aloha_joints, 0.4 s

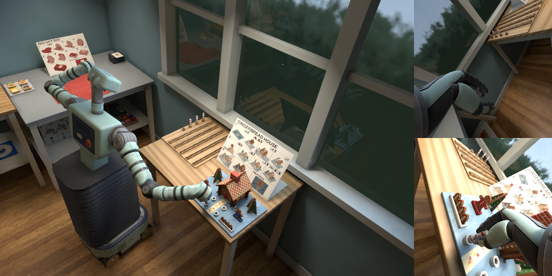R joints -14 61 74 65 131 -131 -25, 199 -722 65, 3 -3 -100, 93 37 2, 8, tips 13 29 105, 17 50 106, 4 49 106. L joints -15 87 63 134 136 -97 44, 336 329 220, 0 0 -100, -88 48 0, 22, tips 12 -22 105, 18 -57 105, 4 -57 105. Torso joints 180. Base. Camera -579 -1328 1297, 60 49 -64, 66 -75 5
[-0.264, 1.512, 1.093, 2.343, 2.374, -1.690, 0.761, 0.27, 0.012, -0.022, 0.105, 0.018, -0.057, 0.105, 0.004, -0.057, 0.105, -0.249, 1.059, 1.284, 1.143, 2.282, -2.279, -0.429, 0.09, 0.013, 0.029, 0.105, 0.017, 0.050, 0.106, 0.004, 0.049, 0.106, 0.180, 0.000, 0.000, 0.000]

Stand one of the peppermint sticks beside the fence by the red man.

[-0.264, 1.512, 1.092, 2.343, 2.374, -1.690, 0.761, 0.27, 0.013, -0.022, 0.104, 0.018, -0.057, 0.105, 0.004, -0.057, 0.105, -0.319, 1.110, 1.293, 1.233, 2.369, -2.263, -0.304, 0.26, 0.013, 0.021, 0.105, 0.017, 0.058, 0.105, 0.005, 0.057, 0.106, 0.181, 0.000, 0.000, 0.000]
